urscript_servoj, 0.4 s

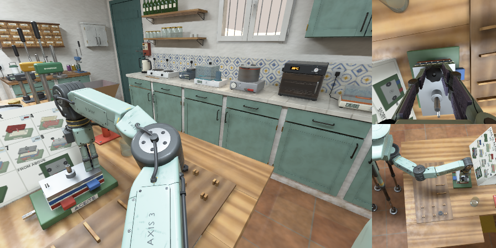R joints 44 113 -93 63 -68 98 107, 836 -114 981, 0 0 -100, -100 -5 -1, 36. Torso joints 605. Base. Camera 227 -58 1368, 70 -57 -43, -63 -77 0
servoj([0.7641, 1.9769, -1.6242, 1.0919, -1.1836, 1.7040, 1.8644])
rq_move(179)
set_torso([0.605])
set_base([0.000, 0.000, 0.0000])

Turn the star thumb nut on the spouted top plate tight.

servoj([0.7630, 1.9901, -1.6464, 1.0925, -1.1638, 1.6918, 2.0988])
rq_move(200)
